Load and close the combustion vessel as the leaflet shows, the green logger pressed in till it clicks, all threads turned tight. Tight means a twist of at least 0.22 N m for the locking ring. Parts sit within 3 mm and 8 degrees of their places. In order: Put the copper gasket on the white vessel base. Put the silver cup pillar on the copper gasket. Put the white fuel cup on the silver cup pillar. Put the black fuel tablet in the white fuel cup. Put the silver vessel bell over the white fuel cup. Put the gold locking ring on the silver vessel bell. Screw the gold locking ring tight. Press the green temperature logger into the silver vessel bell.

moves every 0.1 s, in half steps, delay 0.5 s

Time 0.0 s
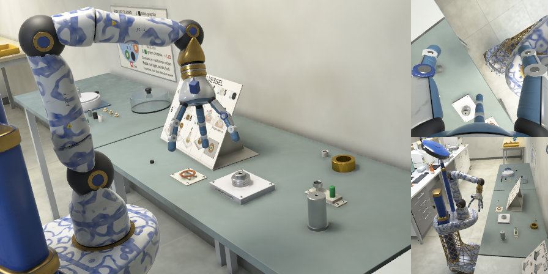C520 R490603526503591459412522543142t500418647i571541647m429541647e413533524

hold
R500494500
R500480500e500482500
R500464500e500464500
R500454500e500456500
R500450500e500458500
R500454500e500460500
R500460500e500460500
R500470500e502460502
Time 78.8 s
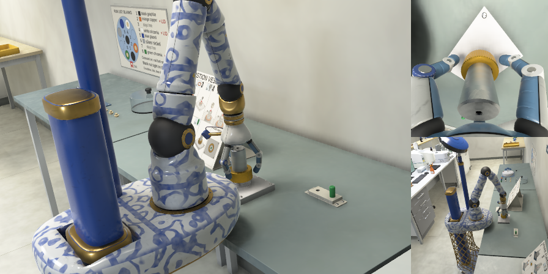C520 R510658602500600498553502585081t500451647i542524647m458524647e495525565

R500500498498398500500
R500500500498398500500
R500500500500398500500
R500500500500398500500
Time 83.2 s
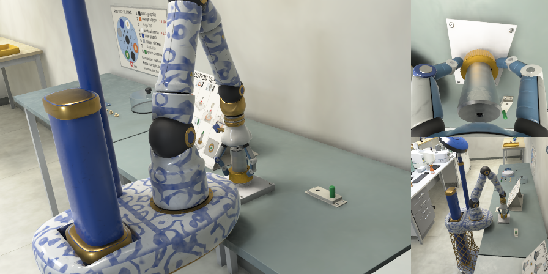C520 R510659602500600500600500495065t500459644i535521644m466521643e488525569

R498498500502604500500
R498498500502602500500
R498498502502602500500
R500498502502600500500t500513496i484489494m513490496
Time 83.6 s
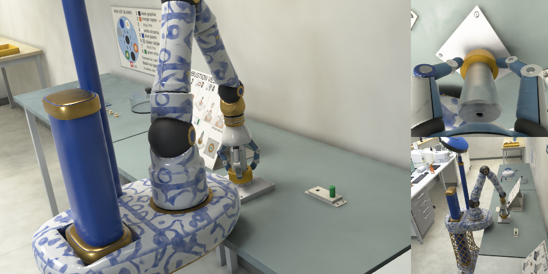C520 R510659602500600500566500425065t500459644i535521644m466521643e484525572

R500498500502582500500t500505499i494496499m504496499
R500498500500556500500t500500501i500500501m500500501
R500498500500530500500t500499502i501501502m499501502
Rt500499502i501501502m499501503
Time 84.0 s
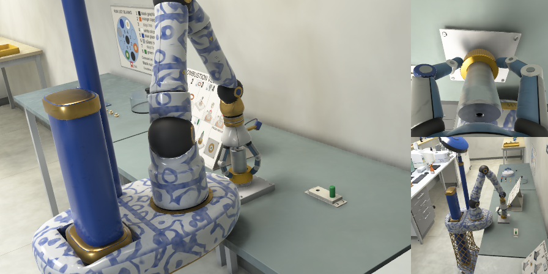C520 R509659602500600500493500400065t500459644i536521644m467521643e478526575

Rt500498501i501501502m498501503
Rt500495500i504503501m495502502
Rt500495500m494502501
Rt500497500
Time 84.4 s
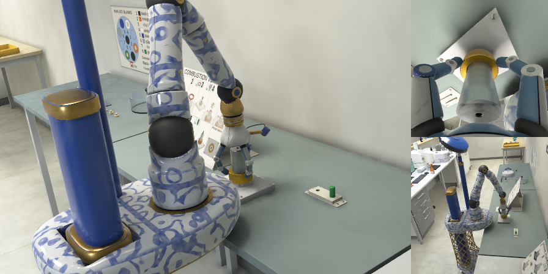C520 R509659602500600500442500419068t500457645i537521645m466522643e475527577

R500500500500496500500
R500500500500478500500i501500500
R502498500500454500500m499500500
R500498500500426500500
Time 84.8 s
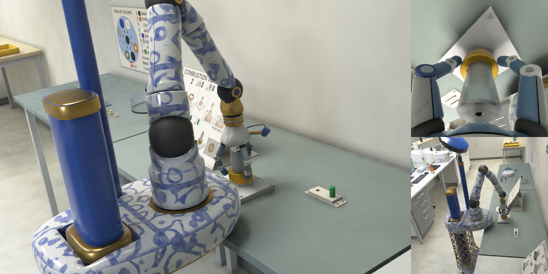C520 R509659602500600500441500420076t500453646i540523647m462523647e475527577

R500500500500406500500
R500500500498396498500
R500500500498394498500
R500500500500396500500
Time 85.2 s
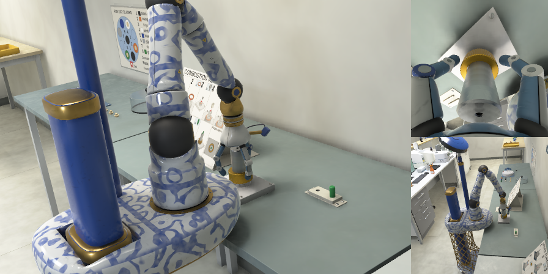C520 R509659602500600500451500413080t500451646i542525647m459524647e476526576

R502498498500396500500
R500498500498394500500
R500500500498394500500
R500500500500396500500
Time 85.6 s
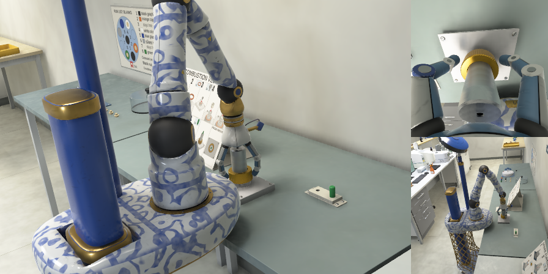C520 R509659602501600500521500402081t500451646i542524647m458524647e481525573

R500500500500396500500
R500500500498394500500
R500500500498394500500
R500500500500396500500
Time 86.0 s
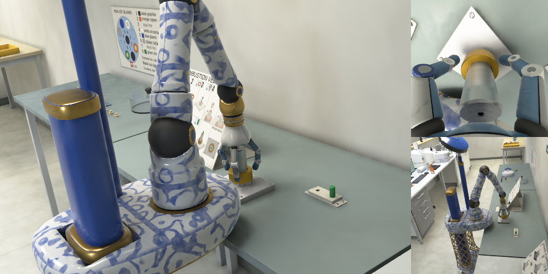C520 R509659602500600500586500449081t500451646i542524647m458524647e486525570

R500500500500396500500
R500500500498394500500
R500500500498394500500
R500500500500396500500
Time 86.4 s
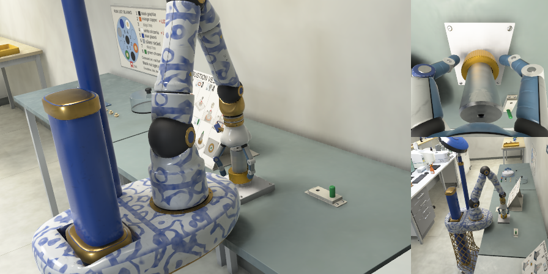C520 R509659602500600500596500528081t500451646i542524647m458524647e491525568

R500500498500396500500
R500500498498394498500e527504484
R500500500498396498500
R500500500500396500500
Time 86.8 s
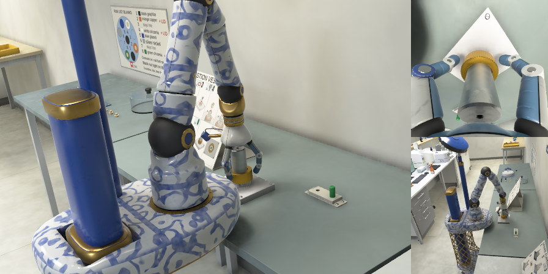C520 R509659602500600500546500589081t500451646i542524647m458524647e495525565

R500500500500394500500
R500500500498394500500
R500500500498396500500
R500500500500396500500
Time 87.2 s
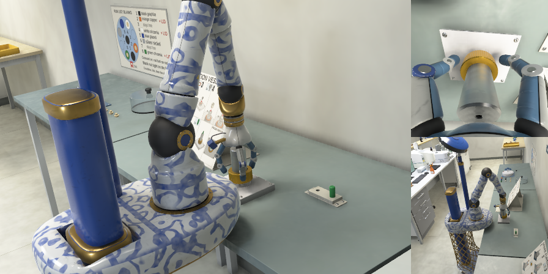C520 R510659602500600499466501594081t500451646i542524647m458524647e501526562

R500500498500396500500
R500500498500396500500
R498500500500394500500
R500500500500394498500
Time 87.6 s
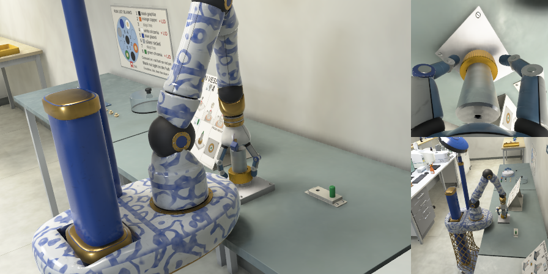C520 R510659602500600499408500540081t500451646i542524647m458524647e507527559

R500500498500398498500t500503500i498499500m502499500
R500500500500418500500t500505499i496497499m504498499
R500500500500444500500t500505499
R500500500500470500500t500505497i496497497m504497497
